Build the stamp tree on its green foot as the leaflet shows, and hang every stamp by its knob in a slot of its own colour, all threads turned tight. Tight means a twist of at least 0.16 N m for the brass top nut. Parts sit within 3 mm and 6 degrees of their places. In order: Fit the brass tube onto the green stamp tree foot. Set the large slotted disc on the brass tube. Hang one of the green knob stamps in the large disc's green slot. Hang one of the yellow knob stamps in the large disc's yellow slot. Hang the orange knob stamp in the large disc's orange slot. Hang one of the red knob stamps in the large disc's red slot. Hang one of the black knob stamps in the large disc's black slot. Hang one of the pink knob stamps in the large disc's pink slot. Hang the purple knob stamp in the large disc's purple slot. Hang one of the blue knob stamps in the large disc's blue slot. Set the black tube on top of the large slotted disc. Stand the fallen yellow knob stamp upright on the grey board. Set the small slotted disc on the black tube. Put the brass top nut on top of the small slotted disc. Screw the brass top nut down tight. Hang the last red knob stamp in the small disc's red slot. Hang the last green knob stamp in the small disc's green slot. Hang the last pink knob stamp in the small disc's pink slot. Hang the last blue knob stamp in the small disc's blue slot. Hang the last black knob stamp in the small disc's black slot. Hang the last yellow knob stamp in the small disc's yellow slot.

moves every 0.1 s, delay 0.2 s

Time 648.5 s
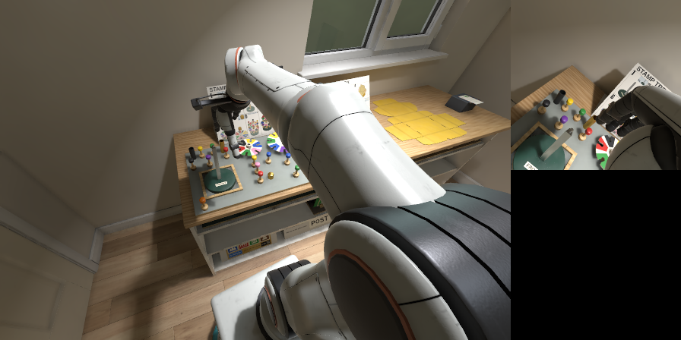C546 R478600385501600499455501589136t521485675i530648677m506649678r482650673l460647646e530530260

hold
Ri499500500m500497500
Ri497500500m500473498r500485502l500497502
Ri494500500m501438479r501441491l502469509
Ri493500499m502423446r502416458l509424494
Rm503444439r503429424l511414454
Rm502476456r501467434l507445436
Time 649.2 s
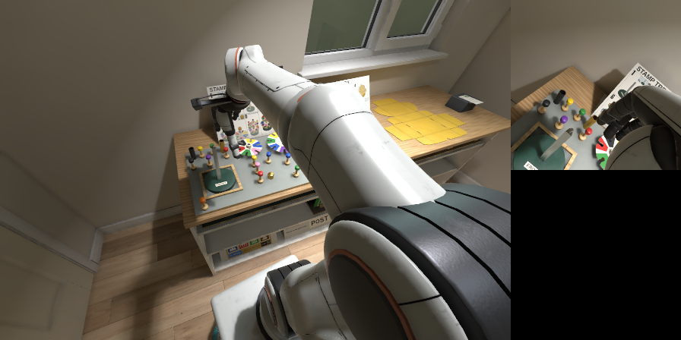C546 R478600385501600499455501589134t521485675i528648677m506632677r482640674l460645647e530530260

Rm501495483r501494465l501486451
R500500500m500499491l500502478
Ri499501500m500500494r501501497l501501492
R500501503t500506501i499496500l501500495
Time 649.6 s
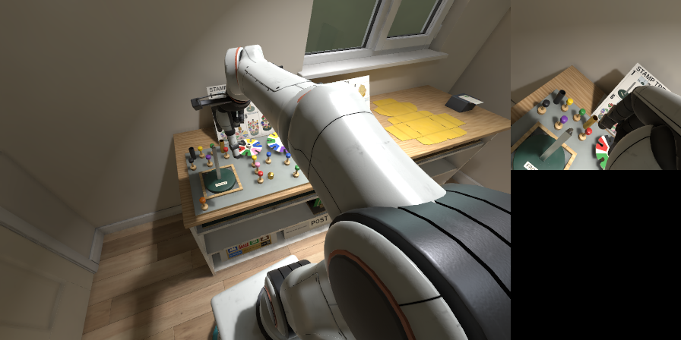C546 R478600385500600500455501589097t521484675i522643678m509562612r485556597l469554594e530530260

R500504507499498501500t500511501i500490500
R498510516498496503500t500513501i500488500
R496516526497494504500t500513500i500489500
R495522534495492505500t500513500i500488500
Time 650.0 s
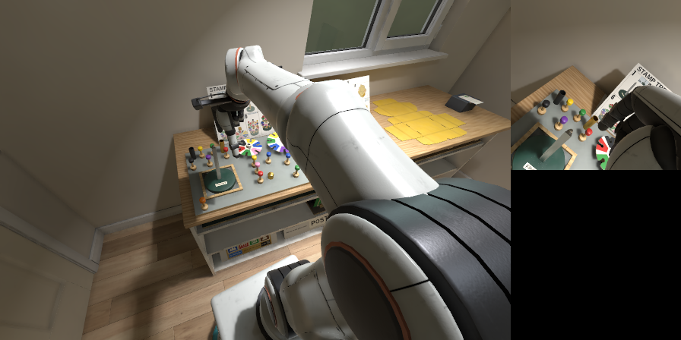C546 R478601386500600499455501589092t522488676i521640678m509562606r486557594l470555585e529530262

R494525538495491506500t500513500i500488500
R494527542495491507500t500513500i500489500
R494527542495491507500t500512500i500488500
R494527541495490507500t500511500i500488500
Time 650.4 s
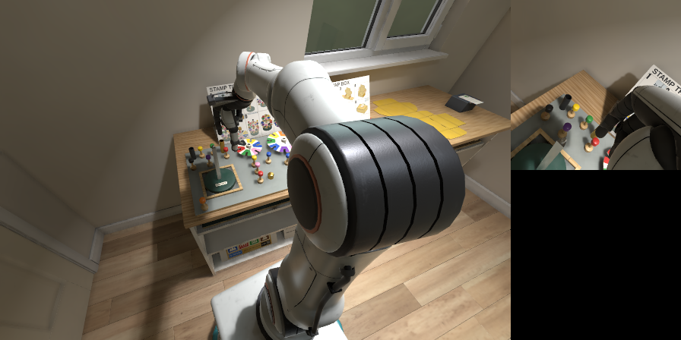C546 R475610400494599491444504583063t522507677i521622678m509562606r486557594l470556585e523529281

R494526541496490507500t500510500i500488500
R494527542496491508500t500510500i500488500
R493526540496492507500t500509500i500494500
R494525539496492507500t500510500i500494500
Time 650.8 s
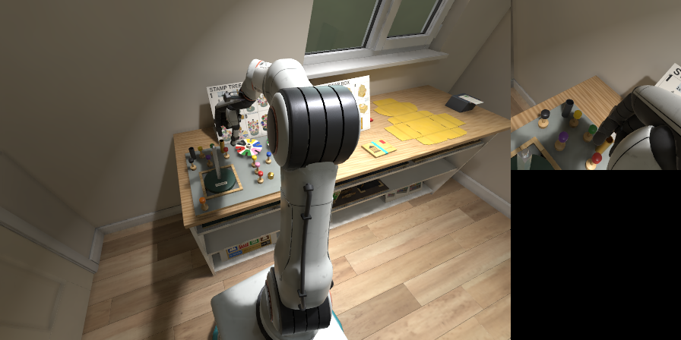C546 R472622418487597481431505572042t522521677i521607678m509562606r486557594l469556585e520536309

R494523536496492506500t500501500i500496499
R495522534496492506500t500509498i501485497m500500497r500500497l501500498
R494520530497493506500t500502500i500498500m500501500r500500501l501500500
R495518527497494505500t500506499i500496499m500500499r500500499l501500500
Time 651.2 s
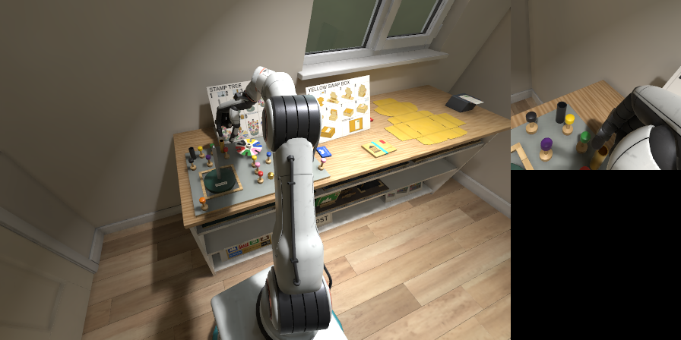C546 R468633434482594471422504562027t522532677i522599678m509561606r486557594l469556585e519552334

R496514522498496504500t501514498i501490498m500500497r500501497l500501497
R497510515499497503500t500499500i499501500m500500501r500500501l500500501
R498504508t500503500i500498500m500500499r500500499l500500499
R499501502500500501500t499492502i498510502m500500503r500500503l500500502
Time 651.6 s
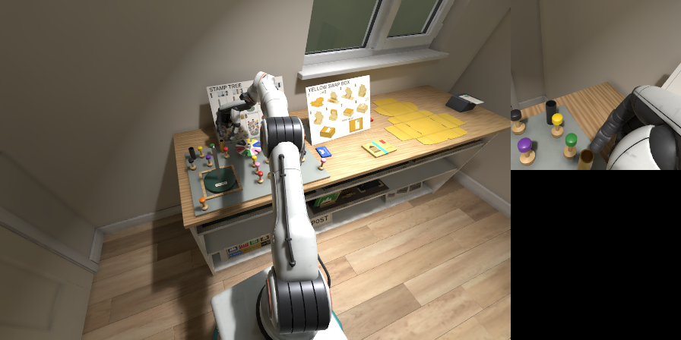C546 R466640445479591465416502555020t522536676i522593677m509562604r486557593l470556584e519574351

Ri499506501l500500501
Rm500500502r500500502
hold
hold
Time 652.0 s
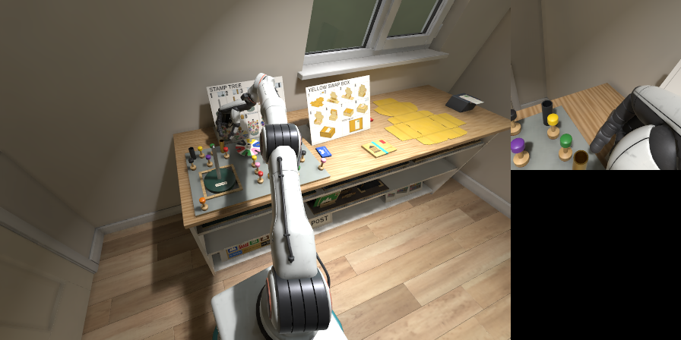C546 R465642448478590463415500553020t521537676i522595678m509562605r486557593l469556584e519580355

hold
R500498498
hold
hold
hold
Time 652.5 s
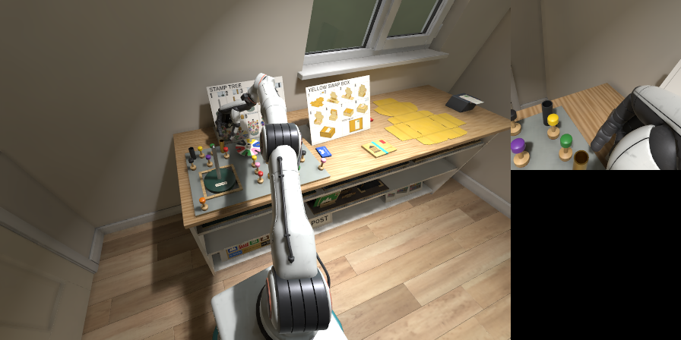C546 R465642448477590463415500553023t521535677i522597678m509562606r486557594l469556585e519579354

R495500496
R490503494t500505500i500498500
R488510493t500507500i500496500
R489517494
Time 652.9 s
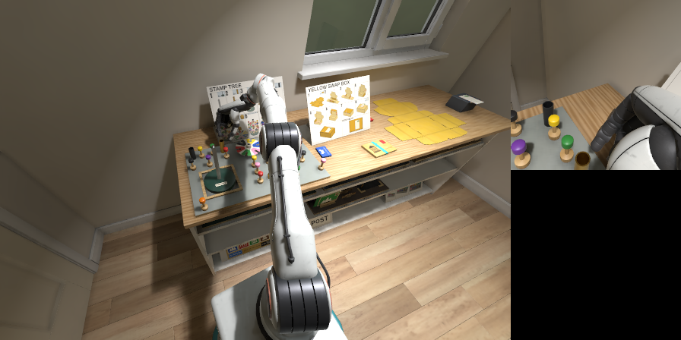C546 R464642447477590463415500553023t521535677i522597678m509562606r486557594l469556585e518578354

R494517496t500505500i500496500
R499513498t500504500i500496500
R501506499t500504500i500496500
Rt500504500i500495500
